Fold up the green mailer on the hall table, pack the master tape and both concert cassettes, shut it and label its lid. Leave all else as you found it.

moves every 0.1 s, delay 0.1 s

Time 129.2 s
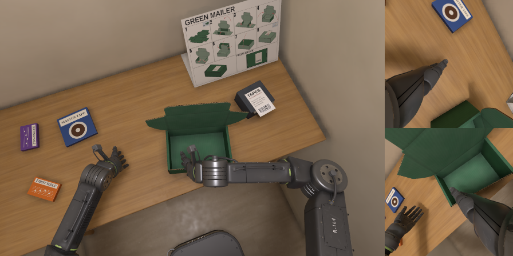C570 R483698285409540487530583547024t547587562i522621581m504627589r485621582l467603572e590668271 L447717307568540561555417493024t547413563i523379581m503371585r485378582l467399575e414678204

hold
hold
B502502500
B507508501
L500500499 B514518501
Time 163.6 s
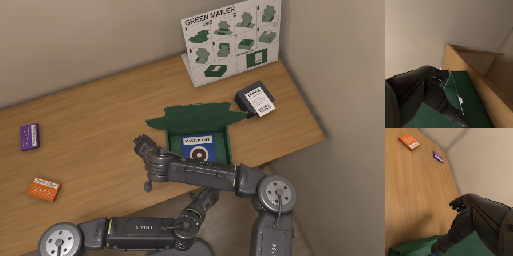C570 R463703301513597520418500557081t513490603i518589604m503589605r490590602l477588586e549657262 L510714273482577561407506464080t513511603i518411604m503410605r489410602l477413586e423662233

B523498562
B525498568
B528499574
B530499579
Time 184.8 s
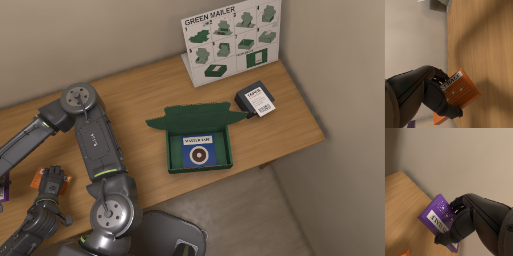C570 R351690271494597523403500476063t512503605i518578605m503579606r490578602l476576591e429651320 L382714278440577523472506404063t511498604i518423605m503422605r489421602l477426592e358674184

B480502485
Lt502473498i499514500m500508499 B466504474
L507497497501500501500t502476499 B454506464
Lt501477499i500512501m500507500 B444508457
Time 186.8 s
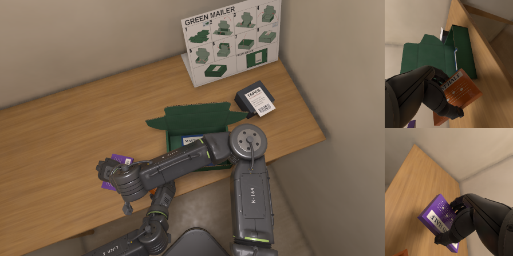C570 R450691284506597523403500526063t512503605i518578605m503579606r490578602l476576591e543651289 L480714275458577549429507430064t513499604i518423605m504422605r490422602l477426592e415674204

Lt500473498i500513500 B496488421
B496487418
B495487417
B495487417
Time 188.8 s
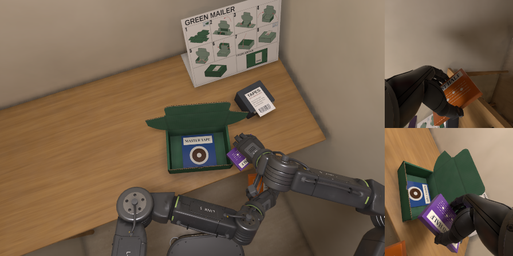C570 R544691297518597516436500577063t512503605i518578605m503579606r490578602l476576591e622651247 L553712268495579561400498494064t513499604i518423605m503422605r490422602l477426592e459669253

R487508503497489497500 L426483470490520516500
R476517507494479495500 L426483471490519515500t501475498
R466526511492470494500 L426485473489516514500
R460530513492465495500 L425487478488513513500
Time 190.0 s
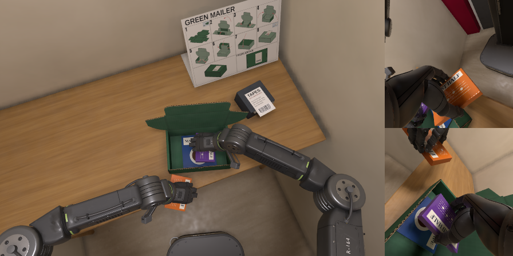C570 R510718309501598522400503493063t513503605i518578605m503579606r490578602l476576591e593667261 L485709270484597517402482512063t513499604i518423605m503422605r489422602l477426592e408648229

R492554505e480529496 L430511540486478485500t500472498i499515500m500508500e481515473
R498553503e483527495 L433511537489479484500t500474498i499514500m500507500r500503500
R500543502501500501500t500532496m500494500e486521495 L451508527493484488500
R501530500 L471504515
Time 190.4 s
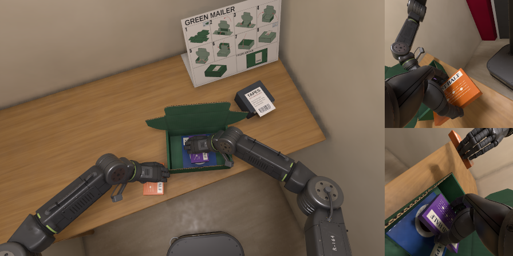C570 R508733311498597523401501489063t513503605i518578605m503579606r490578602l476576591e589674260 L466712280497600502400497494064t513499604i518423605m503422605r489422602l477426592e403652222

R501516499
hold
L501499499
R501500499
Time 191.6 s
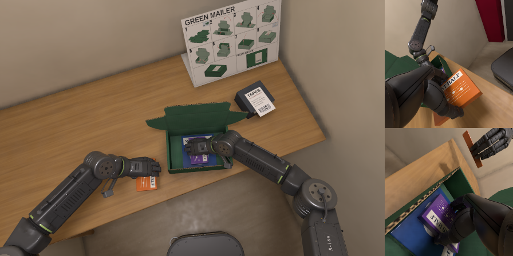C570 R508739311497597524401500489063t513502605i518578605m503579606r490578602l476576591e586678259 L462713283500600500401500489064t513499604i518423605m503422605r489422602l477426592e402653221

hold
hold
Rt500519499i500488500m500496500r500496500 Lt499474498i500514500
Rt500502500i500499500m500499500r500499500
Rt500499500i500501500m500501500r500501500l500501500
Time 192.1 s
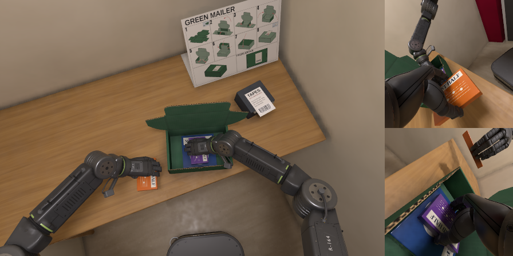C570 R508739311497597524401500489065t513501605i518578605m503579606r489578602l476576591e586678259 L462713283500600500401500489064t512499604i518423605m503422605r489421602l477426592e402653221

Rt500499500i500502500m500502500r500502500l500502499
Rt500499500i500502500m500503500r500503500l500503499
Rt500498500i500502500m500503500r500503500
Rt500492500i500506500m500508500r500508500l499510495
Ri500506500m500506500l500509496
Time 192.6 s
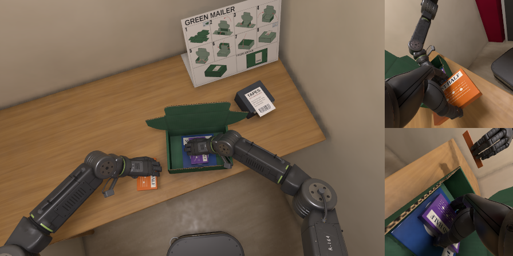C570 R508739311498597524401500489070t513499605i518581605m503582606r489581602l477578591e586678259 L462713283500600500401500489064t512499604i518423605m503422606r489421602l477426592e402653221

Rl500506497
Rt500498500l500503498
hold
hold
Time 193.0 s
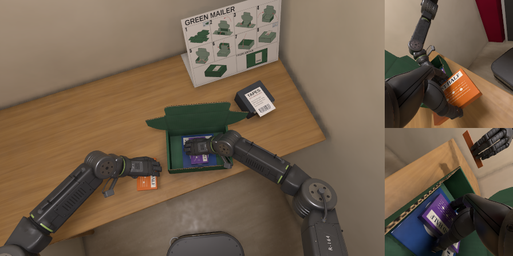C570 R508739311498597524401500489081t513491604i518587605m503588606r489588602l476586587e586678259 L462713283500600500401500489064t512499604i518423605m503422606r489421602l477426592e402653221

hold
hold
Lt501474498
hold
R502499499
R503499499
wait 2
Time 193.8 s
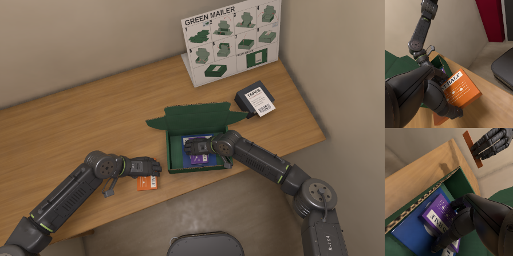C570 R508739311498597524401500489081t513491604i518587605m503588606r489588602l476586586e587678258 L462713283500600500401500489064t512499604i518423605m503422606r489421602l477426592e402653221

hold
hold
R501485498
R501471497
R502458496
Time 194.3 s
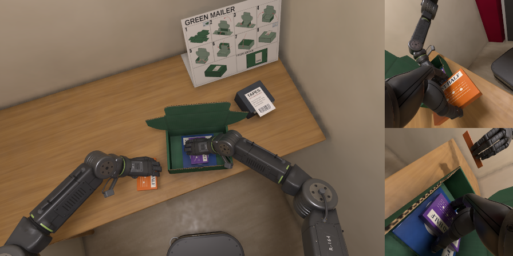C570 R508739311498597524401500489081t513491604i518587605m503588606r489588602l476586586e587678259 L462714283500600500401500489064t512499604i518423605m503422606r489421602l477426592e402653221

R502454495 Lt502474498
R502452495e511476505
R504454494499501501500t500503501i500498501m500498500r500496500e512476504
R520459491495506504500t500508501i500492501m500493500r500491500l500496503
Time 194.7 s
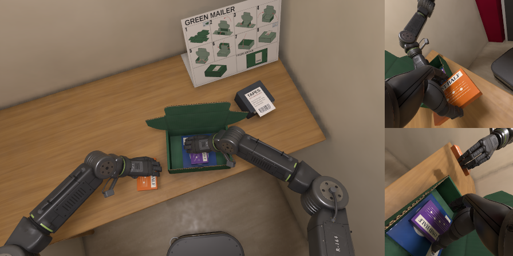C570 R509723310498597524401500489081t513492604i518587605m503588606r489588602l476586586e592669260 L462713283500600500401500489064t513499604i518423605m503422606r489421602l477426592e402653221

R539466487491512507500t500512500i500489500m500489499r500487500l500493504
R556470485487517510500t500511500i500490500m500489500r500487500
R564473483485520511500t500509499i500491499m500488500r500487500l501493503 L505499500
R566474483485522512500t500510500i500489500m500488500r500487500l501490502 L520501509500501500500
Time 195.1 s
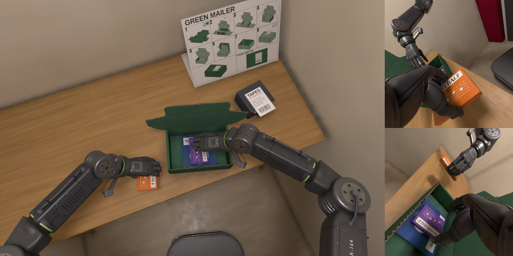C570 R520713306493598516400493502059t513504605i518575606m503576605r489573602l476580590e608666255 L462714283500600500401500489064t513499604i518423605m503422606r489421602l477426592e402653221

R565475482485523511500t500513500i500489500m500488500r500488500l500489501e558490462 L536503519500503500500
R565475483485523510500t500512500i500488500m500488500r500495500l500489500e555486459 L549505527
R566475483485524509500t500502500i500499500m500499500r500498500l500492500 L556505531500503500500
R566475483486524509500t501512498i500493499m500496499r500497500l500492500 L558505531
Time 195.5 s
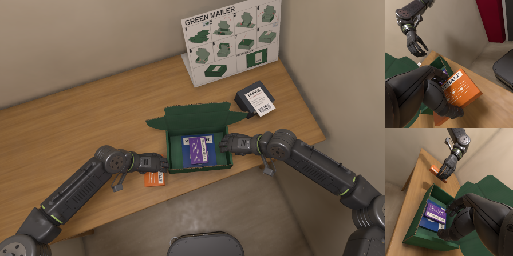C570 R540705300484599504405483528031t513517605i518561606m503561605r489561602l477566591e626662242 L472715289500600499400500491064t513499604i518423605m503422606r489421602l477426592e410655231

R565475482487525508500t500502500i500497500m500497500l500496500 L559504531e547506541
R565475487487526508500t500501500i500498500m500499500l500497500 L558505531e550505538
R562476495486528508500t500510497i500493498m500496499 L558505531501499500500e553505535
R548482516484529513500t499500500i500499500m500498500 L558506532501497500500e557506533
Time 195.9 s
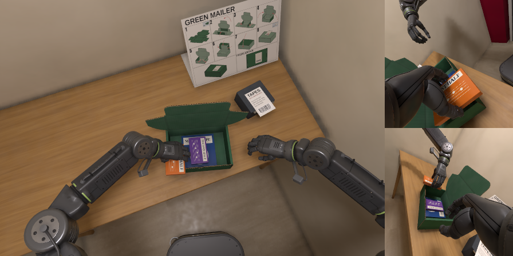C570 R560697296475597496419481555026t513521604i518558605m503560605r489558602l477560592e638657227 L491716299500600499400500492064t513499604i518423605m503422606r489421602l477426592e426657244

R531489537482529517500t500507499i500496500m500497500 L555508531502496500500
R511497554480529523500t500495502i500503501m500500501 L540518525
R498504563478528527500t500496501 L522529518
R489508565477528530500 L508538511501499500500
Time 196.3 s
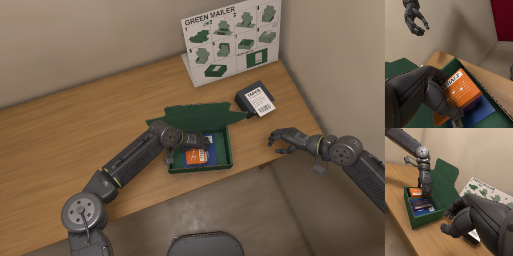C570 R569693304458590489440481578018t513526604i518555605m503557605r489558602l477560592e639657227 L506719308500600499401500490064t513499604i518423605m503422606r489421602l477426592e438659250

R485509566476527531500 L501540507
R484510565475527532500e458525541 L499534503
R486510561476525532500e456523538 L499525501
R489509543482519523500e466517527 L499514499
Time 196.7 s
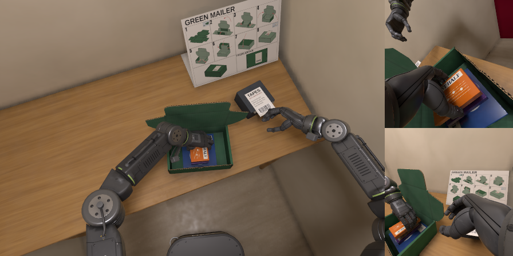C570 R564695327424563485474491596024t513521605i518558605m503557606r489558602l477560592e625666242 L508732311500600500401500489064t513499604i518423605m503422606r489421602l477426592e446668251

R493505524490512514500e479511515 L499506499
hold
hold
hold
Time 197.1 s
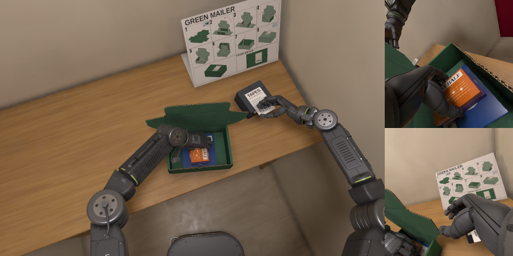C570 R562696336413548489488500599024t513521605i518558605m503557606r489558602l477560592e620668245 L508735311500600500401500489064t513499604i518423605m503422606r489421602l477426592e447669251

hold
Lt500474498r501504500
hold
R498499498 L498499498
R497499498 L497499498
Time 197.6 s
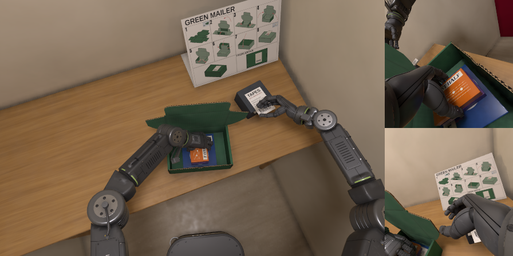C570 R562696336413548489488500599024t513521605i518558605m503557606r489558602l477560592e620669245 L508735311500600500401500489064t513499604i518423605m503422606r490422602l477426592e447669251

hold
L498499498
hold
hold
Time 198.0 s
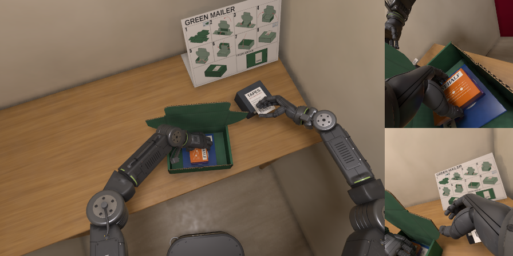C570 R562696336413548489488500599024t513521605i518558605m503557606r489558602l477560592e620669245 L507735311500600500401500489064t513499604i518423605m503422605r490422602l477426592e447669251

Lt500479499i499512500m500506499r500503500
Lt500492500i500504500m500502500r500501500
Lt500501500i500499500m500499500r500499500
Lt500501500i500499500m500499500r500499500l500498500
Lt500501500i500498500m500498500r500498500
Lt500501500i500498500m500497500r500497500l500497499
Lt500505500i500495500m500495500r500495500l500495498
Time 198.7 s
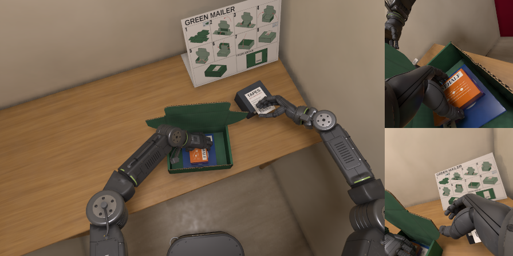C570 R562696336413548489488500599024t513521605i518558605m503557606r489558602l477560592e620669245 L507735311500600500401500489068t513502604i518421605m503420605r489420602l477424591e446669251

Lt500508499i500495500m500492500r500494500l500491496
Lm500494500r500494500l500491496
Lt500503500i500497500m500497500
Li500497500
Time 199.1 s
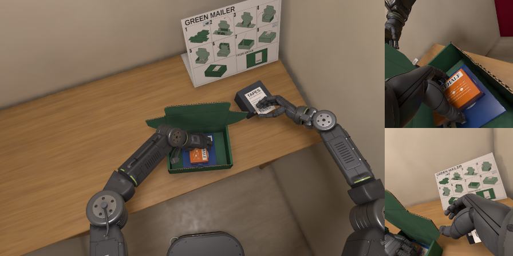C570 R562696336413548489488500599024t513521605i518558605m503557606r489558602l477560592e620669245 L507735311500600500401500489080t513509603i518415605m503412605r489413602l477415587e446669251

hold
hold
hold
L500482495
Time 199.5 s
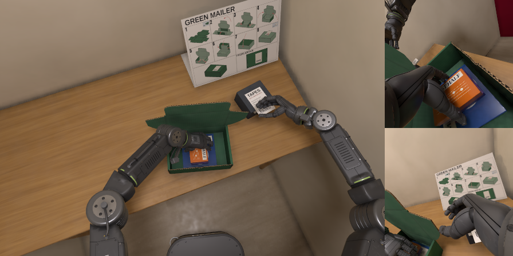C570 R562696336413548489488500599024t513521605i518558605m503557606r489558602l477560592e620669245 L507735311500600500401500489080t513509604i518414605m503412605r489412602l477414587e446669251

L500464492e485477501
L500448488e479467501
L496445486499498499500t500498501i500502500m500502500r500503500l500502501
L480452488495489495500t500493501i500507500m500508500r500508500l500506503
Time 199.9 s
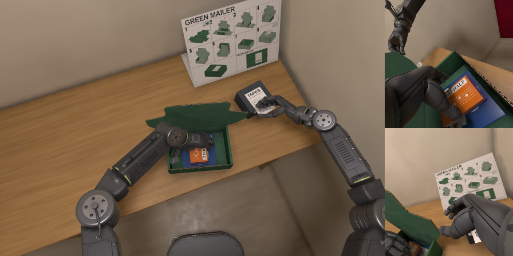C570 R562696336413548489488500599024t513521605i518558605m503557606r489558602l477560592e620669245 L508725309500600500401500489080t513509604i518414605m503412605r489412602l477414587e442663251

L460461492491480489500t500488501i500510500m500511500r500512500l500510505
L443468495488472485500m500511500r500512500l500511503
L435472496487468483500i500508499m500512500r500512500l500511502e444496465
L433474496486467482500t500496499i500510500m500512500r500512500l500511500e448495463
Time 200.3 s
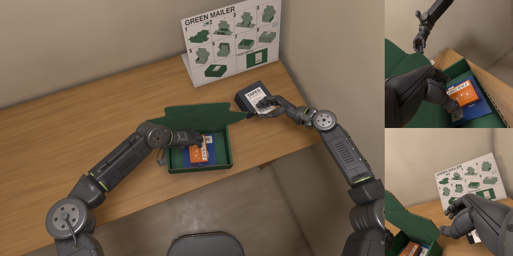C570 R561696336413548489488500599024t513521605i518558605m503557606r489558602l477560592e620669245 L494711307514599492407510464057t513496606i518426605m503426606r489427602l477428592e425657243

L433474496487466482500t500497498i500511500m500512500r500512500l500512500
L434475495487467482500t500493499i500512500m500512500r500511500l500504500
L434475495487467483500t500491500i500505500m500506500r500505500l500505500
L434475495488468484500t500489500i500506500m500505500r500504500
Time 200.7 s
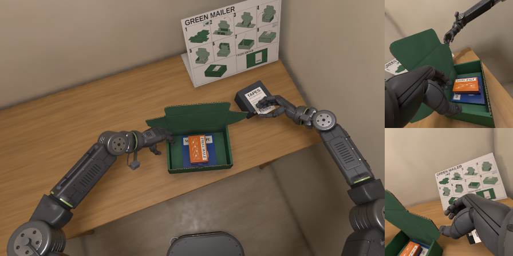C570 R561696336413548489488500599024t513521605i518558605m503557606r489558602l477560592e620669245 L476704306534593488426518435040t513491605i518438606m503439606r489440602l477437592e412656234

L434475496488469484500t500495500i500501500m500501500
L436477502488468483500t500493499i500507499m500504499e477494467
L441480510488468481500t500498500i500502500m500501500
L456488527486468476500t500497500i500502500m500501500
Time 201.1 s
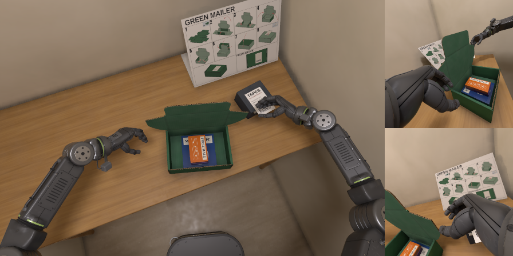C570 R561696336413548489488500599024t513521605i518558605m503557606r489558602l477560592e620669245 L454696306556582492461518410025t513482604i518444605m503443605r490442602l477440592e401654218

L474497542484470472500t501487497i500506498m500503499
L492506552482472467500t500497500i500499500m500499500e524531529
L504512553482475467500e532540534
L507512539487482475500
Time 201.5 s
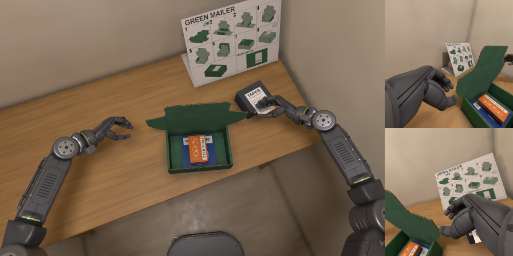C570 R561696336413548490488500599024t513521605i518558605m503557606r489558602l477560592e620669245 L449694319578563499491509401018t513475604i518445605m503444605r490442602l477440592e403657221

L506508521493489485500
hold
Lt500501500
hold
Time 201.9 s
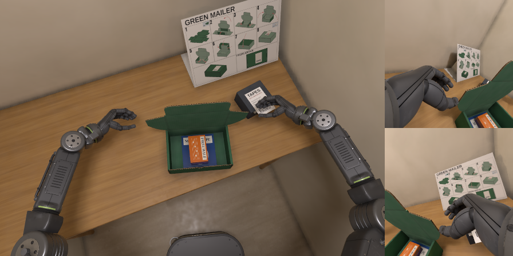C570 R561696336413548489488500599024t513521605i518558605m503557606r489558602l477560592e620669245 L450696327587548504505500400023t513478604i518443605m503442605r490442602l477440592e409666227

hold
hold
hold
L501499499
L502499499
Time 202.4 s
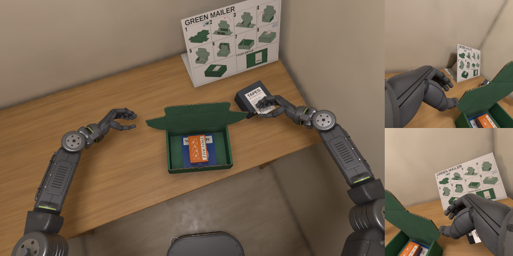C570 R561696336413548489488500599024t513521605i518558605m503557606r489558602l477560592e620669245 L451697327587548505505500400024t513479604i518443605m503442605r490442602l477440592e409666227

hold
hold
hold
hold
R486501496 L514501499e504506503
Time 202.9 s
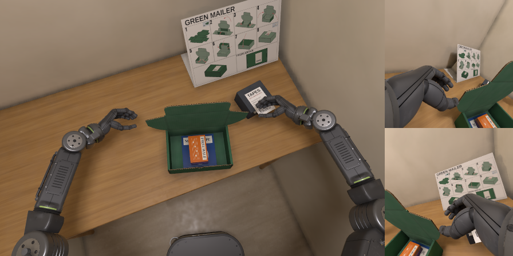C570 R561696336413548489488500599024t513521605i518558605m503557606r489558602l477560592e620669245 L451697327587548505505500400024t513479604i518443605m503442605r490442602l477440592e409666227

R472502494 L528502500e506507505
R460504492 L540504501
R458504492 L542504501
R468502494 L531503500
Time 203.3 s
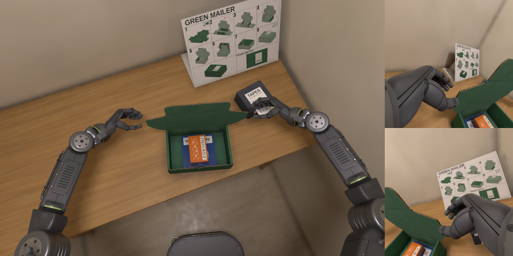C570 R555697335413548489488500599024t513521605i518558605m503557606r489558602l477560592e619669246 L458697327587548504505500400024t513479604i518443605m503442605r490442602l477440592e410667228

L519501499
R492499497
hold
hold
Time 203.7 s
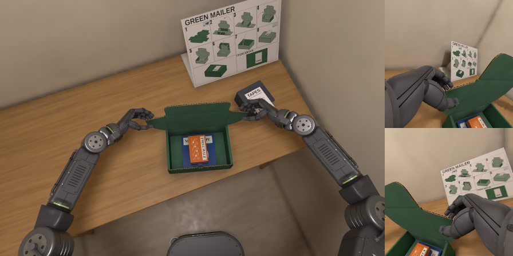C570 R547698334413548490488500599024t513521605i518558605m503557606r489558602l477560592e618669247 L466698327587548505505500400024t513479604i518443605m503442605r490442602l477440592e412668230

L500499499
hold
hold
R501499499
R502499499 L499499498
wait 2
